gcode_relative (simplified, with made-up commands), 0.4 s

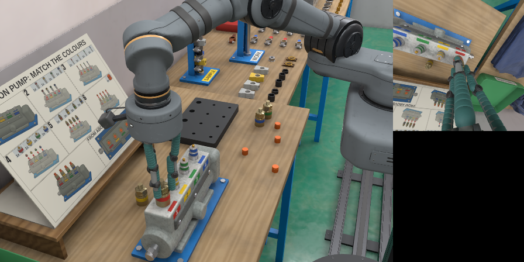R 488 359 939, 0 0 -100, -87 49 0, 26. Base. Camera 182 950 1512, 30 -78 -56, -94 -34 -3

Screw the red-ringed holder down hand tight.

G91 G1 X0.0 Y0.0 Z0.0 A0.0 B0.0 C-11.2 S18.1
